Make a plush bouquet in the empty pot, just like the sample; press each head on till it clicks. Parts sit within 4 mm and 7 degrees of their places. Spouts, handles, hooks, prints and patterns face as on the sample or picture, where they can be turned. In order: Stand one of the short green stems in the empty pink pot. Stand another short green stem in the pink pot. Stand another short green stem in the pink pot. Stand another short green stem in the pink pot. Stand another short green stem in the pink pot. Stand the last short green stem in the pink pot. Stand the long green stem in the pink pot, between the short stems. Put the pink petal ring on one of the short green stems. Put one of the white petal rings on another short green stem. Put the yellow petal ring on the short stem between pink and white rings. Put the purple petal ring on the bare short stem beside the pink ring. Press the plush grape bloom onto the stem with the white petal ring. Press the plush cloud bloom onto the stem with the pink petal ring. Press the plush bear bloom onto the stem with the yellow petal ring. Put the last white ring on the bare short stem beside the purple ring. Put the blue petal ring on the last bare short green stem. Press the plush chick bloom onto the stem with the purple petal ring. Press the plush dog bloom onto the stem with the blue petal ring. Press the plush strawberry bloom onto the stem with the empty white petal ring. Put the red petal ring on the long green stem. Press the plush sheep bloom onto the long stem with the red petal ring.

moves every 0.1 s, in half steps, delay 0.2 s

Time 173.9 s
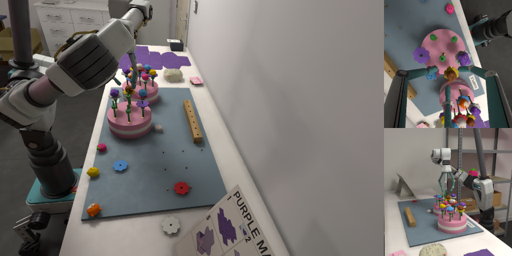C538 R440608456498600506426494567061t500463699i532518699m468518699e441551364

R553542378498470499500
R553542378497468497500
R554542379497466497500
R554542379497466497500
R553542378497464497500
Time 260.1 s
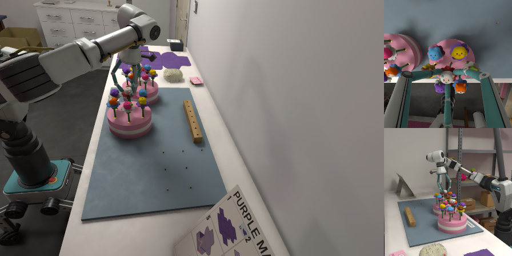C538 R440613452486598512458505409044t500471698i522514699m473515699e405561369

Ri507503500m497502500
Ri501500500
Ri499499500
hold
R496490502
R496474502
R496448502
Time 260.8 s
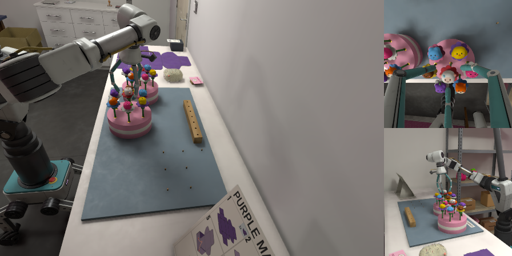C538 R440612452486598512458505409074t500457699i538522700m463522700e405561369

R496416502
R496392502
R496378502e487452538
R496384502
R497402503
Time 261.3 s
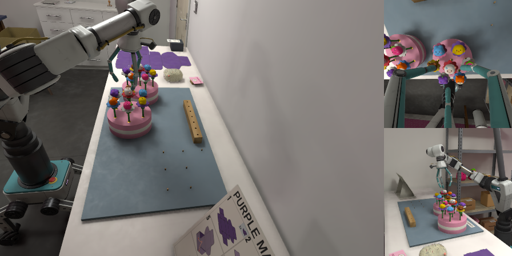C538 R440596452485598512458505409074t500457699i538522700m463522700e404555374

R497430503
R497462503
hold
hold
hold
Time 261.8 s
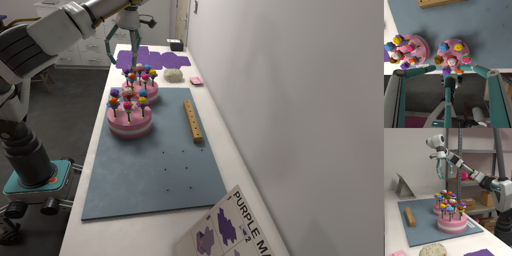C538 R440582452486598512458505409074t500457699i538522700m463522700e402549379

R496518502497512497500t500502500i498499500m502499500
R494536501495526496500t500508500i493496500m507496500
R492548501492552494500t500501500i498499500m502499500
R492546501489574491500t500510498i486492497m514492497e480492468
R492540504485588490500t500502500i498499500m502499500
R491538505484594492500t500504500i496498500m503498500
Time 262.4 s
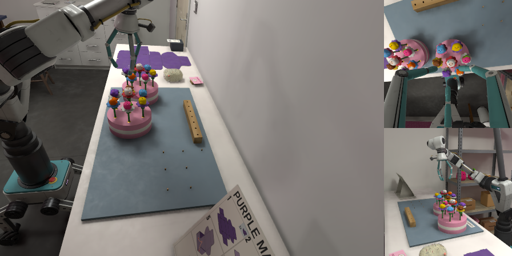C538 R440589452491599510438503422061t500462699i532519699m469518699e400550375

R492542507482596493500t500504500i494496499m506496499
R495546506484592495500t500518496i476486493m524486493
R496552505487566497500t500501500i498499500m502499500
R496554502493538499500t500495502i508505503m491505503
R497542500m485509504
